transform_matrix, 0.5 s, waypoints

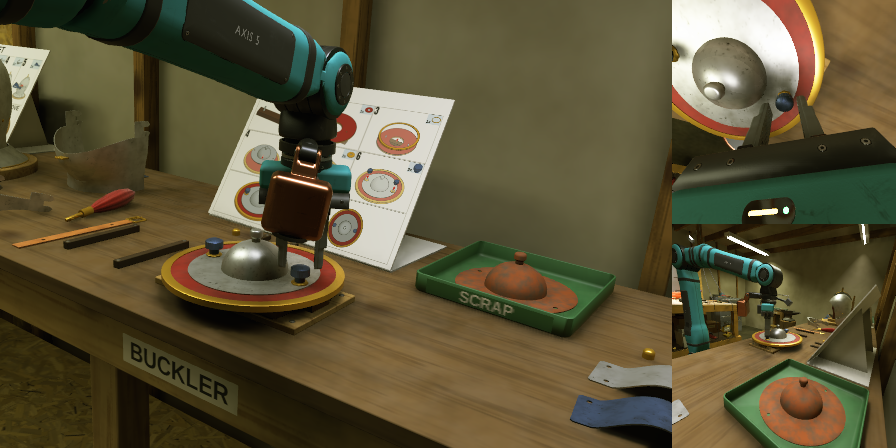R 510 218 72, 0 0 -100, 82 -58 0, 35. Camera 58 -403 342, 61 74 -28, 79 -61 7
matrix: 0.579 0.815 -0.004 0.510 0.815 -0.579 -0.003 0.218 -0.005 -0.001 -1.000 0.072; gripper: 0.035

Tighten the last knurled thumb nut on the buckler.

matrix: -0.353 0.935 0.024 0.492 0.933 0.354 -0.058 0.208 -0.063 0.001 -0.998 0.148
